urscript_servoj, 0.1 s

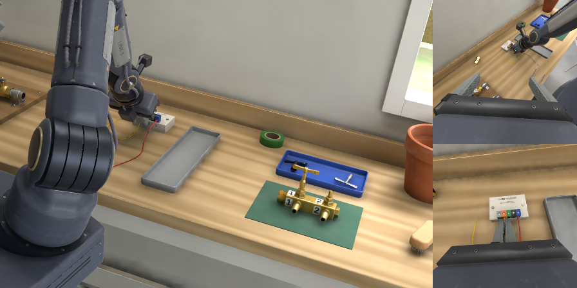R joints -44 52 -31 107 47 -9 149, 568 -51 31, 65 5 -75, 8 -100 0, 2. L joints -4 -24 -9 125 18 47 111, 354 205 279, 56 -49 -67, -72 -69 -9, 110. Torso joints 472. Camera -678 -716 697, 84 31 -45, 41 -90 13
servoj([-0.7599, 0.9123, -0.5428, 1.8694, 0.8251, -0.1641, 2.6089]) # right
rq_move(249) # right
servoj([-0.0620, -0.4221, -0.1519, 2.1776, 0.3169, 0.8167, 1.9381]) # left
rq_move(0) # left
set_torso([0.472])

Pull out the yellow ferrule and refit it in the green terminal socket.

servoj([-0.7578, 0.9041, -0.5329, 1.8790, 0.8190, -0.1747, 2.6094]) # right
rq_move(254) # right
servoj([-0.0620, -0.4231, -0.1523, 2.1785, 0.3170, 0.8169, 1.9376]) # left
